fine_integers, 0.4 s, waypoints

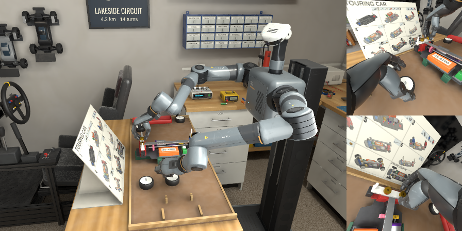R 706 39 114, 0 -1 -100, 96 -28 0, 18, tips 16 29 123, 25 64 124, 6 62 123, -14 43 56. L 578 268 71, -13 -56 -82, -98 22 0, 78, tips 17 1 123, 28 -94 125, 6 -94 125, -13 -40 66. Base. Camera 670 1166 737, -10 -91 -41, -99 10 1
70619,3927,11394,25069,18840,-112,1807,1613,2859,12267,2507,6398,12394,560,6234,12293,-1356,4281,5642,57801,26763,7117,16326,-20430,5148,7807,1678,55,12331,2787,-9389,12500,560,-9415,12468,-1313,-4042,6648,0,0,0

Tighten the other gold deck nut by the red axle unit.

70596,3915,11348,18518,25365,-152,3106,1637,2270,12381,2590,7019,12496,560,6992,12465,-1351,4041,6500,57824,26697,7124,16329,-20433,5139,7824,1693,47,12416,2782,-9430,12493,560,-9396,12467,-1315,-4007,6645,-4,0,-2
